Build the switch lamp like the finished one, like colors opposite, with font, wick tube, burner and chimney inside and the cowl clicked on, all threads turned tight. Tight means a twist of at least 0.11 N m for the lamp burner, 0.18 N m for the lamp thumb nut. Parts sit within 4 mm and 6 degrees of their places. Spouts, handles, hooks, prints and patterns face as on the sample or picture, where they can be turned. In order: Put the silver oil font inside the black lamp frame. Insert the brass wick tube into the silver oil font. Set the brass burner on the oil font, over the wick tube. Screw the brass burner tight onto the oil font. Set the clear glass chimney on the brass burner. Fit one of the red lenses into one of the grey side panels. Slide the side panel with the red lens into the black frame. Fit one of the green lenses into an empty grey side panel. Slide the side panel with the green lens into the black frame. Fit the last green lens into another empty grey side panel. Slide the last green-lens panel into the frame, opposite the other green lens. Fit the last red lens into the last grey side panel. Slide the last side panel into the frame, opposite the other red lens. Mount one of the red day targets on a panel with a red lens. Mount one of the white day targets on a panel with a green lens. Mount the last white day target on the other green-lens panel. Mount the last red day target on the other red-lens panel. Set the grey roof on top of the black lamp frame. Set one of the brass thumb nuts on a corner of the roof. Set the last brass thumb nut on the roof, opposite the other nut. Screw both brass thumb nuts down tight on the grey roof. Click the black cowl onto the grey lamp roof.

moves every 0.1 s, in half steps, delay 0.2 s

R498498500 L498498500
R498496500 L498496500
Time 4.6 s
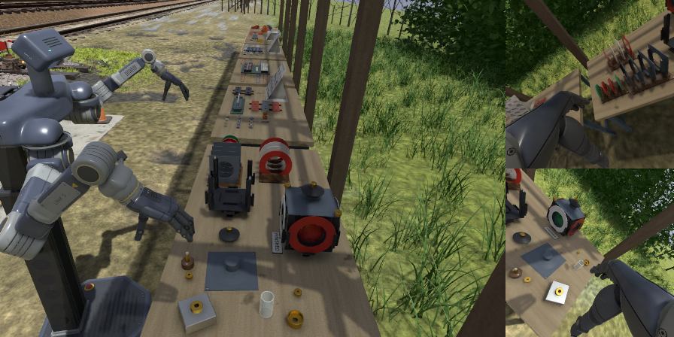C529 R455632400500600500598500521096t515488623i521606624m504606625r487607622l472604602e373633395 L408631663500600500402500479096t515512623i521394624m504394625r487393622l472396602e319622643

R498488500e500490500 L498488500e500490500
R498478500e500478500 L498478500e500478500
R496468500e500468500 L496468500e500468500
R496458498e502462500 L496458500e502462500
R498452498e504458500 L496452498e504458500
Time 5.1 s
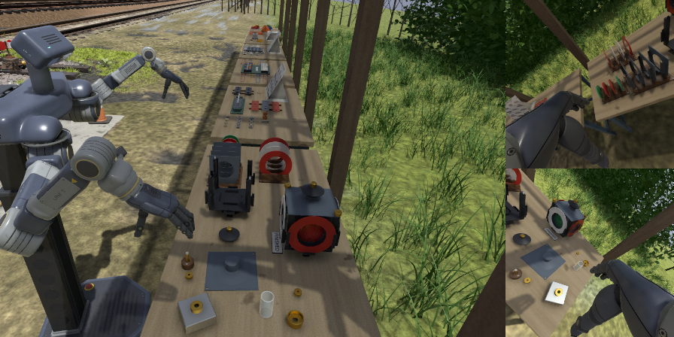C529 R455629400500600500598500521096t515488623i521606624m504606625r487607622l472604602e373630395 L408627663500600500402500479096t515512623i521394624m504394625r487393622l472396602e320619643

R498456500e504460500 L498456498e504460500
R498462500e502462500 L498462500e502464500
R498464500e500464500 L498466500e502464500
R498466500e500466500 L498466500e500466500
R496466500e500468500 L498466500e502466500
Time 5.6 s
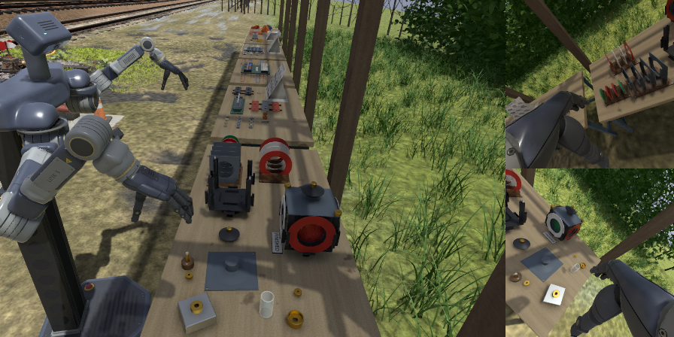C529 R455617400500600500598500521096t515488623i521606624m504606625r487607622l472604602e374619395 L408616663500600500402500479096t515512623i521394624m504394625r487393622l472396602e320608643

R496466500e500468500 L498466500e502468500
R498466500e502466500 L498466500e502468500
R498468500e502468502 L498468500e500468500
R498462500e502464502 L498462500e500464500
R498458500e500458500 L496458500e500458500
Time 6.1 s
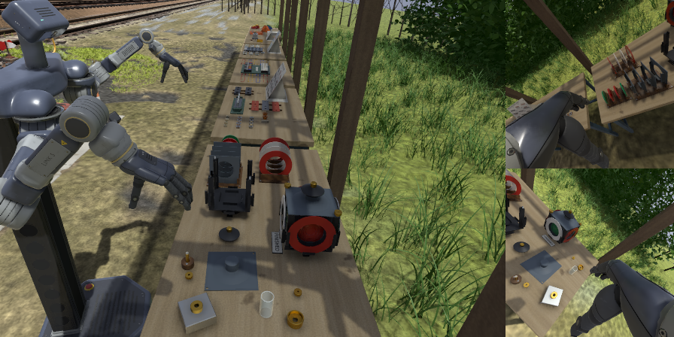C529 R455608400500600500598500521096t515488623i521606624m504606625r487607622l472604602e373610394 L408607663500600500402500479096t515512623i521394624m504394625r487393622l472396602e320599643

R498460500e500460500 L496460498e500460500
R496460498e500462500 L496460500e500460500
R496462500e500462500 L498462500e502462500
R498462500e500462500 L498462500e502462500
R498460500e502462500 L498462500e502462500
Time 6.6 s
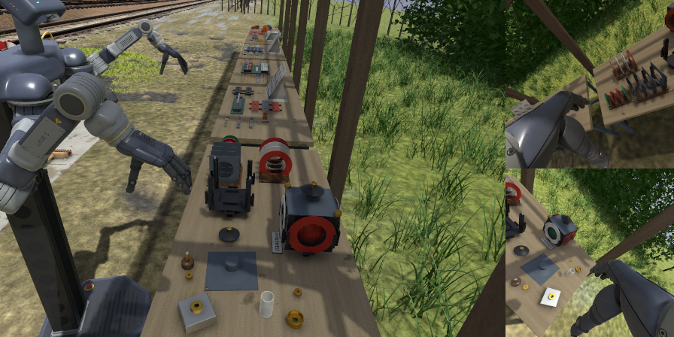C529 R455597400500600500598500521096t515488623i521606624m504606625r487607622l472604602e374599395 L408596663500600500402500479096t515512623i521394624m504394625r487393622l472396602e320589643

R498464500e502466500 L498464500e502466500
R498466500e502468500 L498466500e502468500
R498470500e502470502 L496468500e502472500
R496464500e500464502 L496464498e500464500
R496460500e498460500 L498462498e498460500
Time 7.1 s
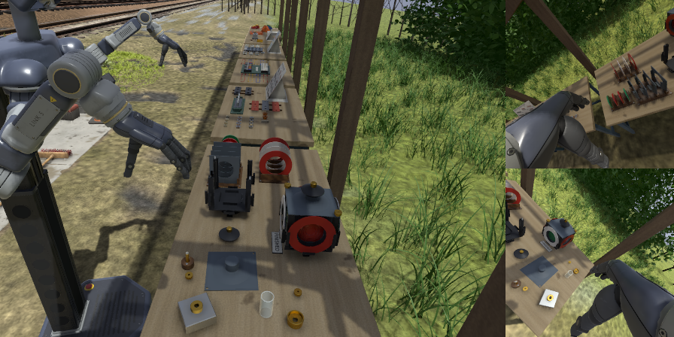C529 R455588400500600500598500521096t515488623i521606624m504606625r487607622l472604602e374590394 L408586663500600500402500479096t515512623i521394624m504394625r487393622l472396602e320579643

R496466498e498464500 L498466500e498464500
R498476498e498474502 L496476500e498474500
R498488500 L496488500e500488500
L498496500e500496500
hold
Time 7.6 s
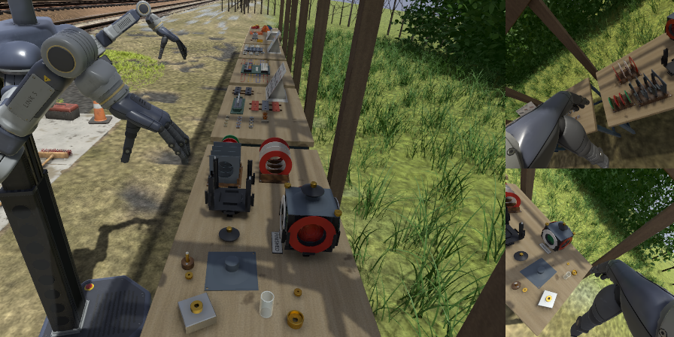C529 R455580400500600500598500521096t515488623i521606624m504606625r487607622l472604602e373580395 L408578663500600500402500479096t515512623i521394624m504394625r487393622l472396602e319570643

hold
hold
hold
B503500499
B510501495
B519503490
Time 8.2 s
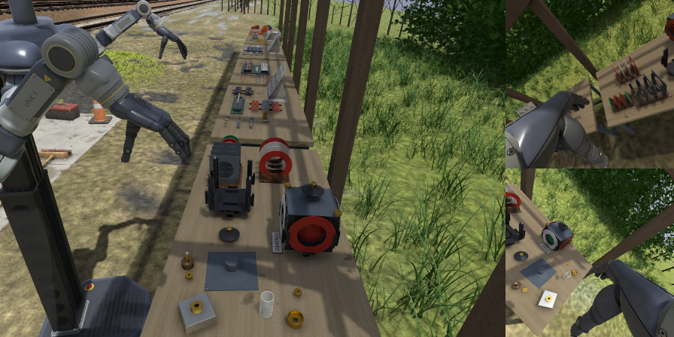C529 R455580400500600500598500521096t515488623i521606624m504606625r487607622l472604602e373580395 L408578663500600500402500479096t515512623i521394624m504394625r487393622l472396602e319569643

B529504485
B537504481
B544505477
B549506475
B553506473
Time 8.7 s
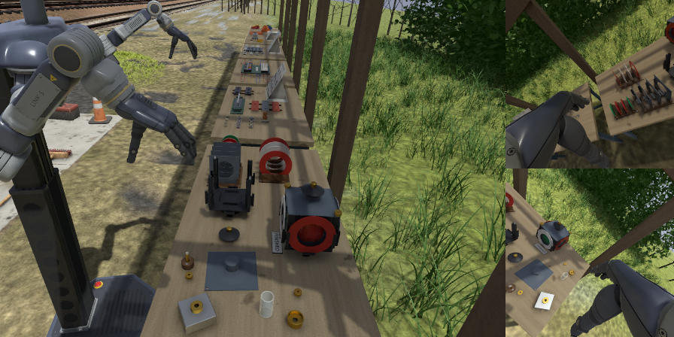C529 R460579398500600500599500516096t515488623i521606624m504606625r487607622l472604602e379580396 L424578663500600500401500484096t515512623i521394624m504394625r487393622l472396602e336569647

B554505472
B554505472
B552505473
B548505475
B543505477
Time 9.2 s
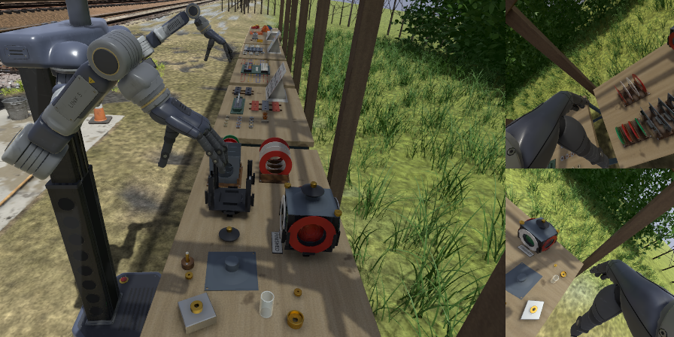C529 R476580394500600500600500506096t515488623i521606624m504606625r487607622l472604602e395580400 L468579661500600500400500494096t515512623i521394624m504394625r487393622l472396602e377569653

B536505481
B528504485
B519502490
B510501495
hold
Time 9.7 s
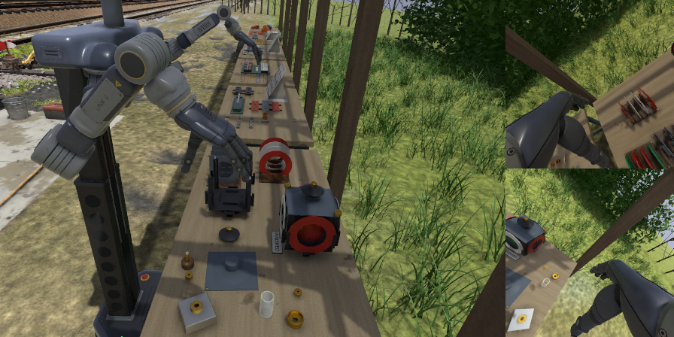C529 R488580388500600500600500498096t515488623i521606624m504606625r487607622l472604602e406580401 L501579655499600500400499502096t515512623i521394624m504394625r487393622l472396602e409569655

hold
hold
hold
hold
hold
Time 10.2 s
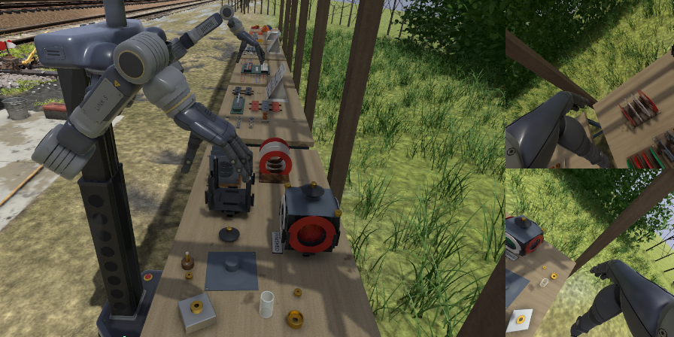C529 R487580387500600500600500497096t515488623i521606624m504606625r487607622l472604602e407580401 L502578654500600500400500503096t515512623i521394624m504394625r487393622l472396602e412569655

hold
hold
hold
L494498500
hold
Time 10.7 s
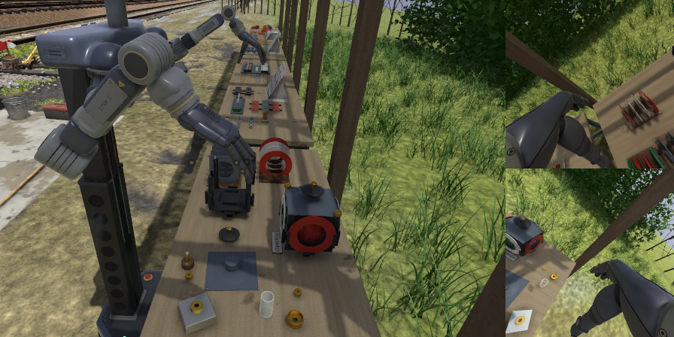C529 R489580388500600500600500497096t515488623i521606624m504606625r487607622l472604602e408580401 L504579654500600500400500503096t515512623i521394624m504394625r487393622l472396602e413569655

Ri501500500r500489501l500498501
Ri502500500m501500500r500458494l502476507
Rm502500500r502437467l506446496
Ri502500500m502500500r503449447l507439468
Rr502476456l504462454
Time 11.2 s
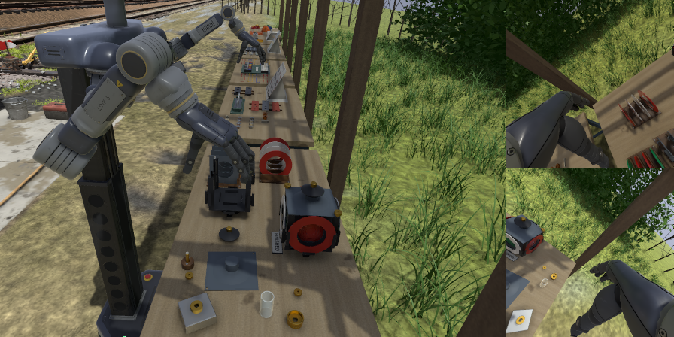C529 R488580388500600500600500497096t515488623i522605624m504606625r487591622l472598605e408580401 L504578654500600500400500503096t515512623i521394624m504394625r487393622l472396602e413569655

Rr501496479l502488463
Rl500500483
Rr500501495l501500494
R496514504500498500500
R492534508500494500500
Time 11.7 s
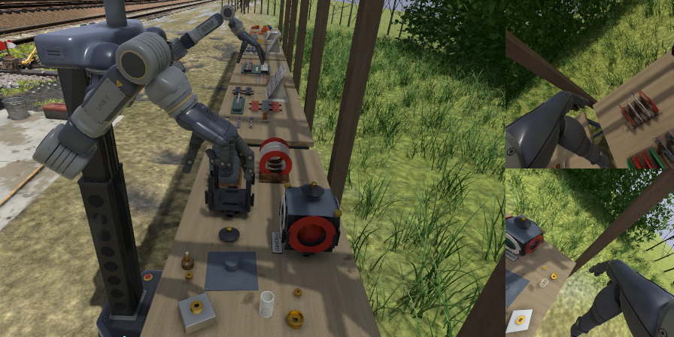C529 R488580388500600500600500497096t515488623i524605624m506606625r490539570l479539562e408580401 L504578654500600500400500503096t515512623i521394624m504394625r487393622l472396602e413569655

R486558512500492500500r500500499
R480578516500488500500
R478590518500486500500e470568523
R478596518500486500500e467564527
R480598520500486500500
